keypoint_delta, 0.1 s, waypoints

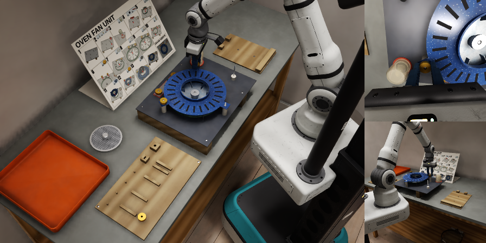R 56 1040 1096, 0 100 0, -36 0 -93, 23. Base. Camera 1170, 0 79 61, 100 0 0

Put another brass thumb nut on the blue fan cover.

R500500500483501511519501489 B500500500
